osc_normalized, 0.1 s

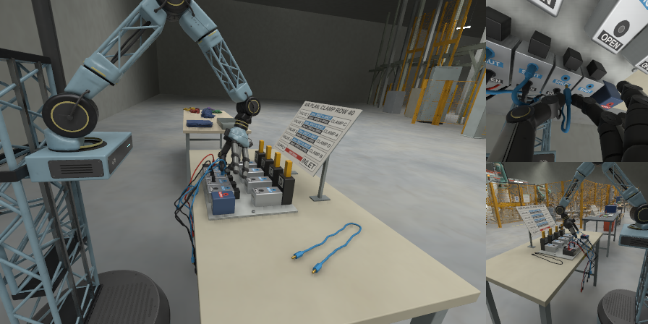R 569 37 978, -38 -28 -88, 44 -89 10, 6, tips 0 -14 175, 30 95 176, 0 15 178, -30 107 171. Base. Camera 417 -839 1309, 24 92 -32, 97 -23 5

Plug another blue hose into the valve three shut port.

[0.000, 0.000, 0.000, 0.000, 0.000, 0.000, 1.00, 0.000, 0.000, 0.000, 0.000, 0.000, 0.000, 0.000, 0.000, 0.000, 0.000, 0.000, 0.000, 0.000, 0.000, 0.000]
